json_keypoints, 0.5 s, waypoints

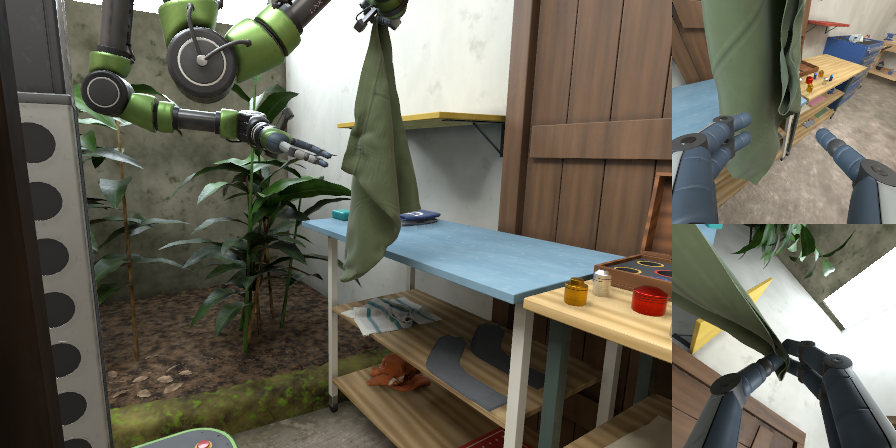R 545 -123 1370, 47 88 0, -68 36 64, 0, tips 0 -7 146, 12 6 147, -12 4 147. L 428 -48 1053, 66 -65 -37, -70 -72 0, 70, tips 0 44 145, 12 -43 147, -12 -43 147. Base. Camera -25 -926 1073, 49 85 -18, 87 -50 0
{"right": {"points": [488.7, -228.8, 1369.7, 551.8, -126.4, 1363.6, 538.1, -119.2, 1376.4], "thumb": [0.0, -7.2, 145.7], "index": [11.5, 6.2, 147.4], "middle": [-11.5, 4.1, 147.3]}, "left": {"points": [348.5, 30.0, 1098.1, 396.6, -80.1, 1053.4, 459.5, -15.7, 1053.2], "thumb": [0.0, 44.0, 145.2], "index": [11.5, -42.9, 146.6], "middle": [-11.5, -43.4, 146.6]}, "base": [0.0, 0.0, 0.000]}

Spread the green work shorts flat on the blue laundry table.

{"right": {"points": [488.3, -228.8, 1370.1, 551.3, -126.4, 1364.2, 537.7, -119.2, 1376.9], "thumb": [0.0, 19.9, 129.9], "index": [11.5, -14.6, 136.3], "middle": [-11.5, -18.3, 135.7]}, "left": {"points": [363.1, 13.3, 1105.3, 419.4, -86.2, 1056.4, 466.3, -42.3, 1064.0], "thumb": [0.0, 24.1, 143.3], "index": [11.5, -26.7, 145.7], "middle": [-11.5, -27.2, 145.7]}, "base": [0.1, 0.0, 0.000]}
